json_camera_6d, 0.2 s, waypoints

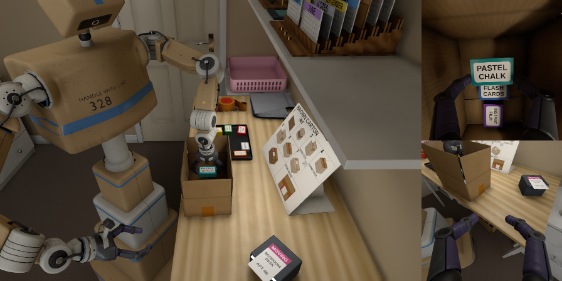R -202 292 795, 71 9 70, 58 48 -66, 50, tips 0 -33 146, 0 33 146. L -15 134 1153, 0 66 75, 100 -2 1, 72, tips 0 46 146, 0 -43 147. Base. Camera 872, -2 -80 -60
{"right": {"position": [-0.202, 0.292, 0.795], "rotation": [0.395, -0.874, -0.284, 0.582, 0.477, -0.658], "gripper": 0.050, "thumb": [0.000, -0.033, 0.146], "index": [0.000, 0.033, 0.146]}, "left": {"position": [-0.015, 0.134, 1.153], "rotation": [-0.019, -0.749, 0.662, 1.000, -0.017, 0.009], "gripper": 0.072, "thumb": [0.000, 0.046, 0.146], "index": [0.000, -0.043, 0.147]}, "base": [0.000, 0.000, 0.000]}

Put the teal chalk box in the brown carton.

{"right": {"position": [-0.202, 0.292, 0.795], "rotation": [0.394, -0.874, -0.284, 0.583, 0.477, -0.658], "gripper": 0.049, "thumb": [0.000, -0.034, 0.146], "index": [0.000, 0.033, 0.147]}, "left": {"position": [-0.012, 0.160, 1.180], "rotation": [-0.007, -0.746, 0.666, 1.000, -0.017, -0.008], "gripper": 0.058, "thumb": [0.000, 0.031, 0.145], "index": [0.000, -0.021, 0.144]}, "base": [0.000, 0.000, 0.000]}
